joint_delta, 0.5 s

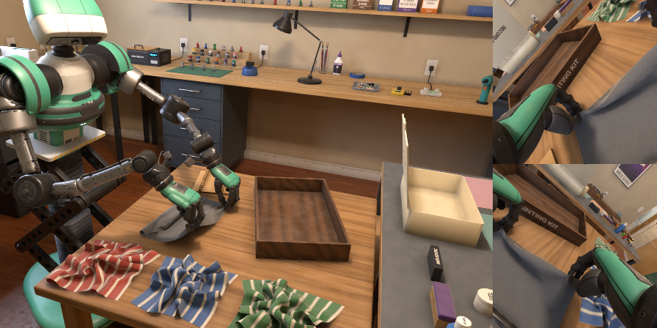R joints 31 18 -16 98 15 -72 13, 608 -181 810, 11 2 -99, 99 11 11, 0, tips 17 44 122, 23 56 125, 6 54 123, -10 43 56, -22 42 51. L joints 64 19 -68 75 29 -61 49, 630 28 760, 1 -1 -100, -99 14 -1, 0, tips 15 -40 123, 23 -52 125, 7 -52 124, -10 -43 56, -22 -42 51. Torso joints 216. Base. Camera 1040 -1003 1425, -29 86 -42, 94 34 4

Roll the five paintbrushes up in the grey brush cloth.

R503499499496500500500500t501514494i498491497m500493497r500500500l501500500 L503540499597470459552500t502483493i499510496m498508497r500500500l501500501 B500500500
